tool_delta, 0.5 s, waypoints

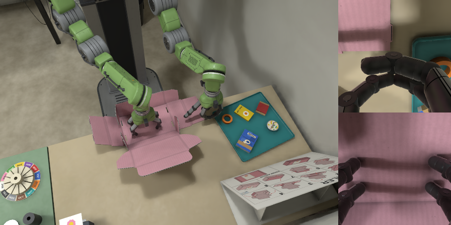R -96 1028 494, 1 100 -1, 94 0 33, 80, tips 18 -48 146, 18 48 147, -18 48 146, -18 -48 146. L 183 1001 544, 6 99 -12, 94 -2 33, 64, tips 18 -22 111, 18 -102 130, -18 -6 139, -18 5 139. Base. Camera 1826, 1 88 48, 100 -1 0

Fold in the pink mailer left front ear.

R502498512500501500508t500500500i500508500m500500500r500500501 L622540492501516484501t500500500i500497497m500510495r500488493 B500500500
